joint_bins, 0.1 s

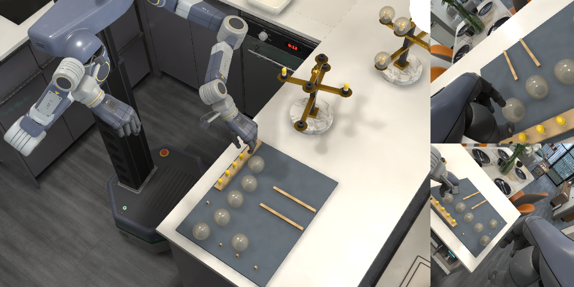R joints 91 90 -35 108 101 -105 12, 340 -372 412, 0 0 -100, 99 15 0, 24, tips 15 20 125, 15 74 126, 6 44 75, -10 40 66, -21 40 59. L joints -5 72 -78 67 34 -78 69, 566 -106 127, 0 0 -100, -100 6 0, 16, tips 15 -26 124, 15 -69 125, 7 -44 74, -10 -40 66, -21 -39 60. Torso joints 703. Base. Camera 1101 -1037 1614, -34 49 -80, 87 48 -8

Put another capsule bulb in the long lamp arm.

125 130 126 128 127 129 130 63 128 128 128 128 128 128 128 128 128 128 128 128 128 128 128 129 128 128 126 129 130 126 43 128 128 128 128 128 128 128 128 128 128 128 128 128 128 128 128 118 121 128
